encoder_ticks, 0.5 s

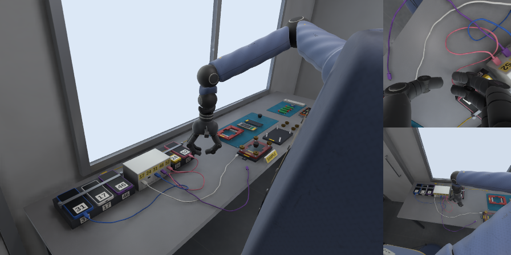R joints 108 52 -124 123 -69 -5 118, 620 -321 113, 4 -3 -100, 77 64 1, 15, tips 0 -19 159, 15 19 160, -15 19 160. Torso joints 741. Base. Camera 39 439 707, 59 -68 -44, -74 -67 4
3271,2640,639,3450,1268,1996,3391,15,0,-19,159,15,19,160,-15,19,160,741,0,0,2048

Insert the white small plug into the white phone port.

3303,2770,610,3435,1233,1994,3480,16,0,-20,159,15,19,160,-15,19,160,742,0,0,2048
